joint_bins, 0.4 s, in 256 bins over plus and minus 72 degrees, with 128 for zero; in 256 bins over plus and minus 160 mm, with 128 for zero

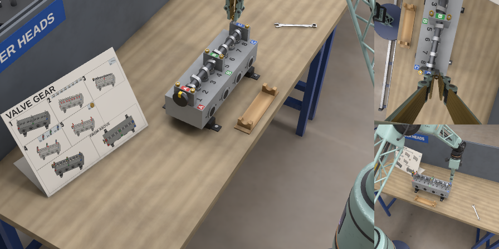R joints 28 37 89 0 54 -121, 763 -390 217, 0 0 -100, 100 7 0, 11. Torso joints 120. Camera 59 1106 1438, 35 -58 -74, -86 -51 0

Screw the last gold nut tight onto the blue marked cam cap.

128 128 128 128 128 127 0 128
